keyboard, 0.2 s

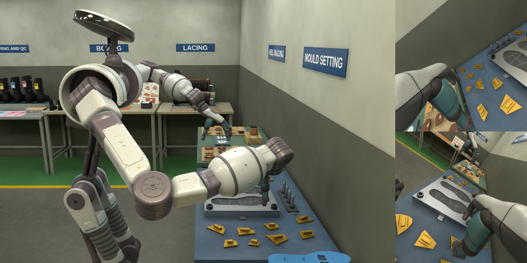R 250 587 1187, -1 100 0, 4 0 100, 39, tips 22 15 150, 23 95 142, 8 55 93. L 99 520 1789, 0 100 1, -100 0 0, 119, tips 21 14 152, 30 -130 154, 6 -130 154. Base. Camera 1547, 0 26 97, 100 1 0

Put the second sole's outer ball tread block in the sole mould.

R> d9 f20 w2 x11 thumb 2 5 -9 index 1 -7 -2
